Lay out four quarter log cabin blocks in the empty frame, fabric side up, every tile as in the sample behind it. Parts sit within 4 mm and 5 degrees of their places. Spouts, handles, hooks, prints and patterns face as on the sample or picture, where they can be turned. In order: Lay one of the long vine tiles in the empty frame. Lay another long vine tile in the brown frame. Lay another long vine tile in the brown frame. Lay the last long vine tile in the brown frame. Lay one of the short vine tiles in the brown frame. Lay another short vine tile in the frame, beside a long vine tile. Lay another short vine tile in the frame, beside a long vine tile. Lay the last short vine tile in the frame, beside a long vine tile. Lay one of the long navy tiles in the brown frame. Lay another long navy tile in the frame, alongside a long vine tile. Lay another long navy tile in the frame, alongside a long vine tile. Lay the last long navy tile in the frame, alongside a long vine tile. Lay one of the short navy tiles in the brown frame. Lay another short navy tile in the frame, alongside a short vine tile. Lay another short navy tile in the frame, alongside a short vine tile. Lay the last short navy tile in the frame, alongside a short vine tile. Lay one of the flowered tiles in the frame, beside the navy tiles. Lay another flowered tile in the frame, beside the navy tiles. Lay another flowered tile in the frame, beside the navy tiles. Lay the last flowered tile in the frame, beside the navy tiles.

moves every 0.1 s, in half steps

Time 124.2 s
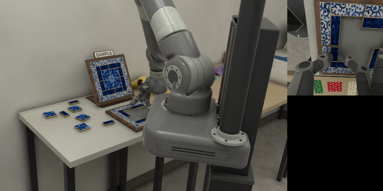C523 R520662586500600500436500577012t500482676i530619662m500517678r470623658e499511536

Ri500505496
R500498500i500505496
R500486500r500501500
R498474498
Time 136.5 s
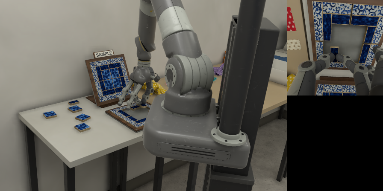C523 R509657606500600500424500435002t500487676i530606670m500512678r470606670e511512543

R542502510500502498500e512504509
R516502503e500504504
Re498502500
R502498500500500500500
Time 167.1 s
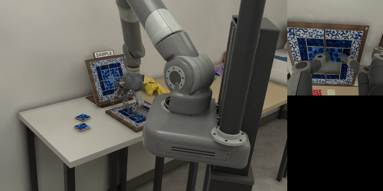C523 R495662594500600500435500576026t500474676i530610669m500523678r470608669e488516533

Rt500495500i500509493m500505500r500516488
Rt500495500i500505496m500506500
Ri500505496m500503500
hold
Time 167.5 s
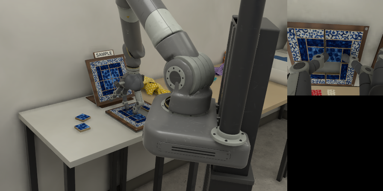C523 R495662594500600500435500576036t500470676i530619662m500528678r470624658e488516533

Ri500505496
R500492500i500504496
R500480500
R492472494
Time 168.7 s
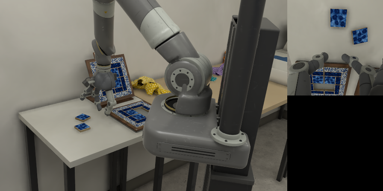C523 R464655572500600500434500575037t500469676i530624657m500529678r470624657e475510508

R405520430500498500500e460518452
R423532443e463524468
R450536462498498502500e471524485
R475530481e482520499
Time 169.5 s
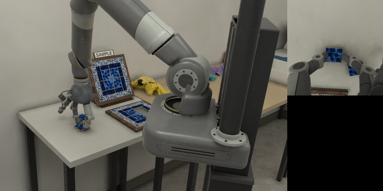C523 R443664557500600500433500574037t500469676i530624657m500529678r470624657e465517500

hold
hold
Rt500505500m500495500
hold
Rt500505500m500495500
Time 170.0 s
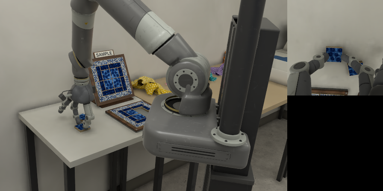C523 R444664557500600500433500574031t500472676i530624657m500525678r470624657e465517501

Rt500505500m500494500
Rt500505500m500495500
Rt500501500m500498500
Rt500503499i500498502m500495498r500499501
Rt500504498i500494505m500493497r500495505
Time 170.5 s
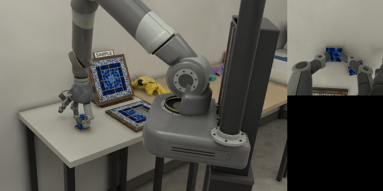C523 R444664557500600500433500574026t500474676i530624657m500523679r470624657e466517501

R500494500i500493506r500493506
R500482500i500492506r500492506
R508472506500506500500t500504499i500492506r500493505
R523472515500516500500i500492506r500492505
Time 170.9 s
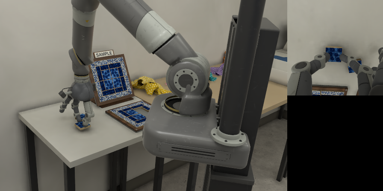C523 R444661557500600500434500576026t500474676i530616664m500523678r470616664e467515499

R545476532500532500500i500493505r500492505
R574484555500554498500i500494504m500494498r500493505
R593492568500568500500
R599496574500572500500
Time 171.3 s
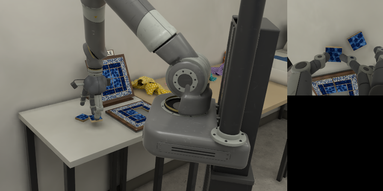C523 R459657568500600500467500594026t500473676i530608669m500523678r470608669e470513504

R603498576500574500500
R603500576500576500500
R603500576500576498500
R601500574500574498500
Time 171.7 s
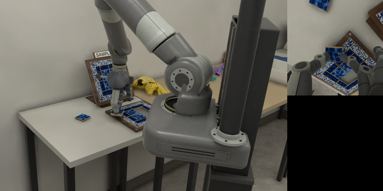C523 R483657585500600499526500597026t500473676i530608670m500523678r470607670e472518516

R599500572500572500500e502540556
R595500570502568500500e507542558
R577502557502556498500
R552502538502538500500
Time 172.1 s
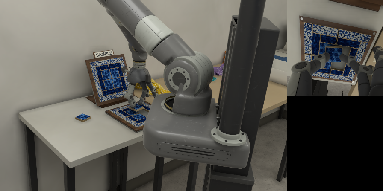C523 R503657600500600499570500571026t500474676i530608670m500523678r470607670e473527529

R527500519502520500500
hold
R500500500
hold
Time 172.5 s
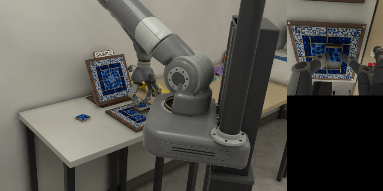C523 R506657603500600500577500564026t500474676i530608670m500523678r470607670e474528531

hold
R500504502
R500510502
R500516502
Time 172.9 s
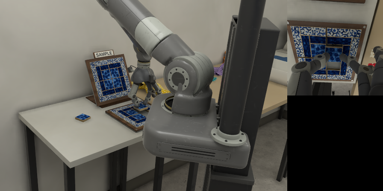C523 R506658603500600500576500565026t500474676i530608670m500523678r470607670e474529531

R500518502
R500516500
R500514500
R500508504
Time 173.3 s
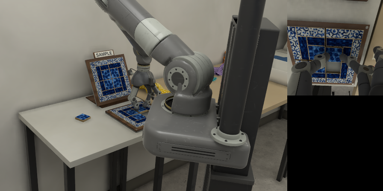C523 R506662603500600500576500565026t500474676i530608670m500523678r470607670e474531533

R500502508
hold
hold
Ri500499501
Rt500502499i500503498m500497499r500504497
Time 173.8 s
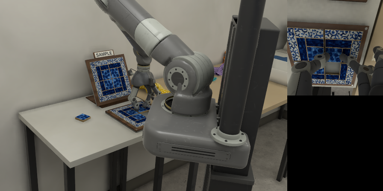C523 R507662604500600500576500565026t500473676i530607670m500522678r470607670e474532534

Rt500499499i500512492m500502499r500512492
Rt500496500i500515489m500506500r500516489
Rt500496500i500514489m500507500r500514489
hold
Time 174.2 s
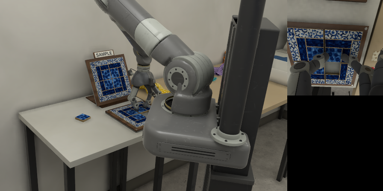C523 R506662604500600500576500565034t500471676i530621660m500528678r470622660e474532534

Rm500502500
hold
R500498500i500503497r500503497
R500486500
R498474500
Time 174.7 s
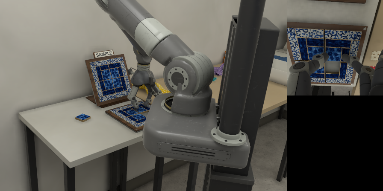C523 R506661604500600500576500565036t500470676i530622659m500529678r470622659e474531533

R486472493500508500500r500504497
R467474487500518500500i500504496
R439480477500534500500r500502498
R410488464500550500500
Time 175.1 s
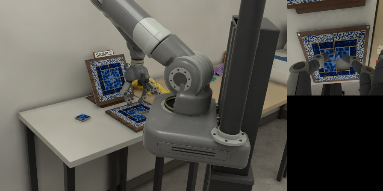C523 R499655601500600500585500552036t500470676i530622659m500529678r470625657e470529526

R396494459500556498500
R394498459498558500500e437536423
R394502459498560500500e443540424
R394502459500560500500e451538426
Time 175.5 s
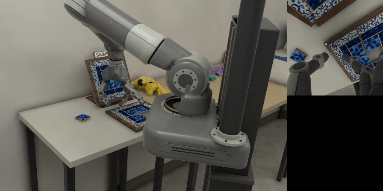C523 R475655592501600500600499509036t500470676i530622659m500529678r470625657e456536509

R394500459500558500500e457538426
R394502459500558502500
R398514460500556502500
R408526464500552500500
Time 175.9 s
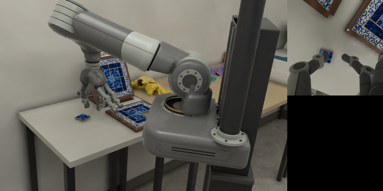C523 R449657581500600500592499460036t500469676i530622659m500529678r470625657e447546493

R435534475500538500500
R461534486500522502500
R484528495500510502500
R496520498
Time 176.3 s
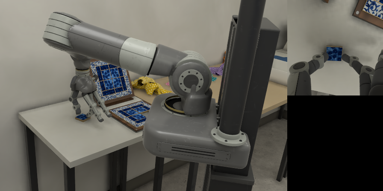C523 R442663579501600500585499447036t500469676i530622659m500529678r470625657e444554488

R500510500500500502500
R502504500
hold
hold
Rt500504500i500503498m500496500
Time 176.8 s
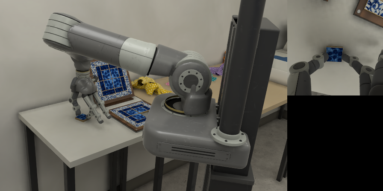C523 R441664578500600500585500447036t500469676i530622659m500529678r470625657e444555488

Rt500505500
Rt500505500m500496500
Rt500505500m500496500
Rt500505500m500496500
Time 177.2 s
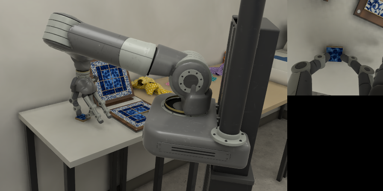C523 R441664578500600500585500447027t500474676i530624657m500524678r470625657e444555488

Rt500505500m500496500
Rt500501499m500498499
Rt500504498i500495504m500494498r500495504
R500498500i500493506r500493506
R500486500i500493506r500493506
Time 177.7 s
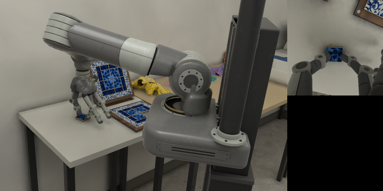C523 R441664578500600500585500447026t500475676i530620661m500524678r470620661e444555488

R502476502i500492506r500492506
R516472503500492500500i500492506r500492506
R536474506500482500500i500492506r500493505
R571478515500466500500i500492505r500493504
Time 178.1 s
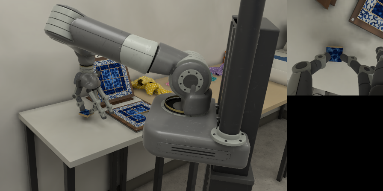C523 R447658580500600500590500456026t500475676i530611668m500524678r470611667e445549489

R601486522500450500500e524452543
R615494523500444500500r500496502e528454553
R619498523500442498500
R619500523500440498500
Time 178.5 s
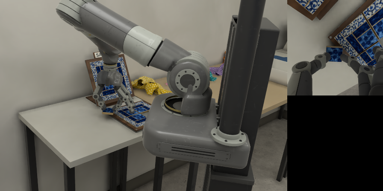C523 R473657585500600500600500498026t500475676i530606670m500524678r470607670e452538500

R619500525500440500500
R619498525500440500500
R619498523500440498500
R613500521500444498500
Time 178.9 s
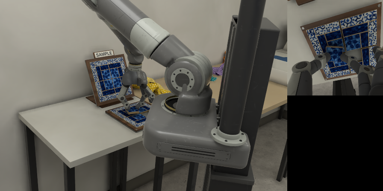C523 R500657590500600500590500543026t500475676i530606670m500524678r470607670e465528518

R603500519500450500500e559478563
R575500515500462500500
R544500510500476498500
R518500503
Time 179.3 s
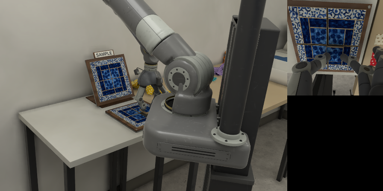C523 R514657593500600500576500565026t500475676i530606670m500524678r470607670e475524528

hold
hold
hold
R500504500
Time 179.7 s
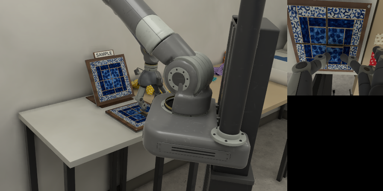C523 R514657593500600500577500564026t500475676i530606670m500524678r470607670e475524528

R500510500500500498500
R500516500
R498518500
R500516500
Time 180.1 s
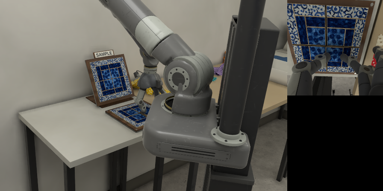C523 R514660593501600500577500564026t500475676i530606670m500524678r470607670e474527530

R502514500
R504508500
R506500500
R506498498
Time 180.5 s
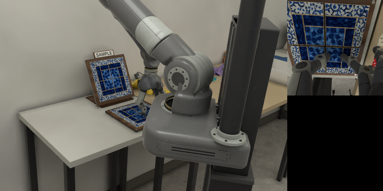C523 R515662593501600500577500564026t500475676i530606670m500524678r470607670e475528531

hold
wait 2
Rt500503499i500502499m500495498r500501499
Rt500500499i500509495m500499499r500508495
Rt500496500i500513491m500503500r500516489
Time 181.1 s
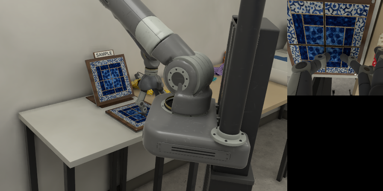C523 R515662593501600500577500564026t500474676i530612667m500524678r470610667e475527531

Rt500495500i500515488m500505500r500516489
Rt500494500i500510492r500511492
Rt500496500i500507494r500505496
Rt500498500
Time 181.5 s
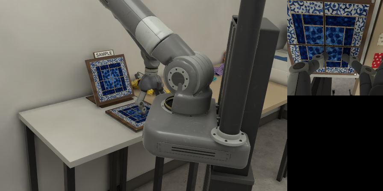C523 R516662593501600500577499564036t500469676i530624657m500529678r470624658e475527531

hold
R500492500
R500478500
R500476500
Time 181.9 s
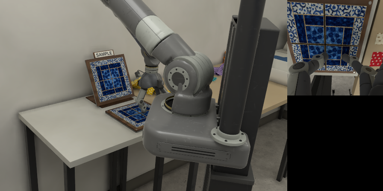C523 R516659593501600500577499564037t500469676i530625657m500529678r470625657e475526530

hold
hold
hold
R496488500t500491500m500509500
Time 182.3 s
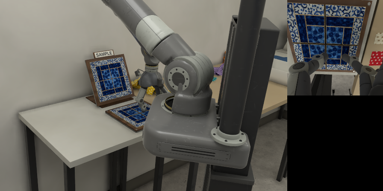C523 R516658593501600500577500564037t500469676i530625657m500529678r470625657e475525529

R490472502t500483500m500517500
R480448505t500476500m500524500
R472426505500498502500t500472500m500527500
R468414505t500470500m500528500
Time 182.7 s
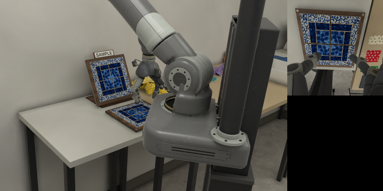C523 R510645594500600501576500565088t500444676i530625657m500555679r470625657e476519523

R468414505500500500500t500473500m500528500
R468420507t500469499m500527500e498474458
R472426507t500479501m500521500
R480446505m500513499
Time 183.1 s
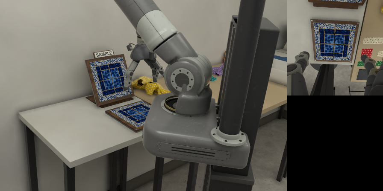C523 R504627595500600501576499565152t500412677i530625657m500588679r470625657e476512513

R488466503
R494486500t500496499
hold
hold
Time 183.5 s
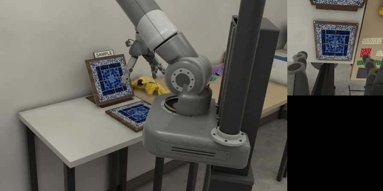C523 R503625595500600500576500565153t500409677i530625657m500590678r470625657e477510511

hold
hold
hold
hold
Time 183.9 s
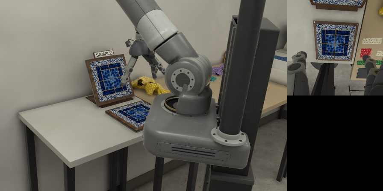C523 R503625595500600500576500565153t500408676i530625657m500590678r470625657e477510511

hold
hold
hold
hold
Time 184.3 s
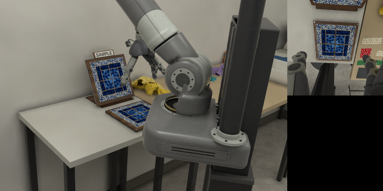C523 R503625595500600500576500565153t500408676i530625657m500590678r470625657e477510511

done
